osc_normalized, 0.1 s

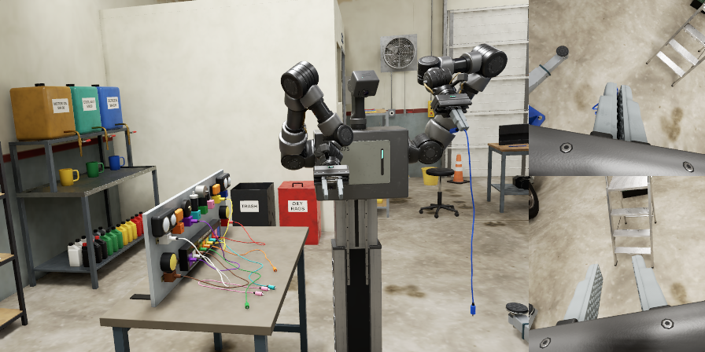R 528 -140 1272, 88 0 -47, 0 -100 0, 33. L 432 273 1453, 68 18 -71, 26 -97 0, 3. Base. Camera 1916 -239 1584, -98 -8 -17, -7 100 -5

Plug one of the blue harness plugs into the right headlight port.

[0.000, 0.000, 0.000, 0.000, 0.000, 0.000, 0.40, 0.000, 0.000, 0.000, 0.000, 0.000, 0.000, 0.92, -0.016, 0.000, 0.000]
